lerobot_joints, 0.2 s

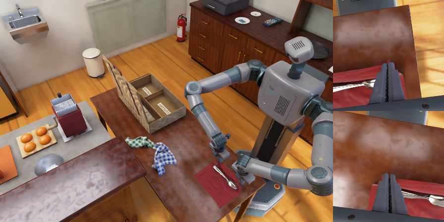R joints 87 18 -109 101 97 -73 80, 492 -27 60, -23 0 -97, 0 100 0, 2. L joints 93 32 -118 109 -83 67 -108, 492 156 61, -22 -1 -97, 0 100 -1, 2. Torso joints 784. Base. Camera 1258 499 1403, -39 -58 -71, -82 57 -1
{"right_j1.pos": 86.8, "right_j2.pos": 17.8, "right_j3.pos": -108.8, "right_j4.pos": 100.9, "right_j5.pos": 96.7, "right_j6.pos": -73.0, "right_j7.pos": 80.2, "right_grip.pos": 2, "left_j1.pos": 93.5, "left_j2.pos": 32.3, "left_j3.pos": -118.5, "left_j4.pos": 108.9, "left_j5.pos": -82.5, "left_j6.pos": 66.9, "left_j7.pos": -108.4, "left_grip.pos": 2, "t1.pos": 784.3, "forward.pos": 0.0, "left.pos": 0.0, "turn_left.pos": 0.0}

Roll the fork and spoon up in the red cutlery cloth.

{"right_j1.pos": 85.5, "right_j2.pos": 16.4, "right_j3.pos": -107.3, "right_j4.pos": 92.3, "right_j5.pos": 102.8, "right_j6.pos": -76.9, "right_j7.pos": 72.2, "right_grip.pos": 1, "left_j1.pos": 92.0, "left_j2.pos": 30.4, "left_j3.pos": -117.0, "left_j4.pos": 100.4, "left_j5.pos": -75.5, "left_j6.pos": 71.2, "left_j7.pos": -116.5, "left_grip.pos": 3, "t1.pos": 784.3, "forward.pos": 0.0, "left.pos": 0.1, "turn_left.pos": 0.0}
